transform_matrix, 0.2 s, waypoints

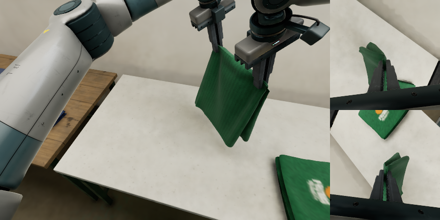R 509 -279 441, 16 -37 -91, -34 85 -40, 8. L 714 -198 442, 16 -38 -91, 34 -85 41, 8. Base. Head 0 48. Camera 136 -2 738, 67 0 -75, 0 -100 0
right matrix: -0.927 -0.340 0.157 0.509 -0.374 0.849 -0.374 -0.279 -0.006 -0.405 -0.914 0.441; gripper: 0.008
left matrix: 0.928 0.338 0.156 0.714 0.372 -0.848 -0.377 -0.198 0.005 0.408 -0.913 0.442; gripper: 0.008
base: 0.000 0.000 0.000
head: 0.001 0.838

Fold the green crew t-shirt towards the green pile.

right matrix: -0.928 -0.339 0.157 0.509 -0.374 0.849 -0.373 -0.278 -0.007 -0.405 -0.914 0.442; gripper: 0.007
left matrix: 0.929 0.337 0.157 0.714 0.371 -0.848 -0.377 -0.197 0.006 0.409 -0.913 0.443; gripper: 0.007
base: 0.000 -0.001 -0.003
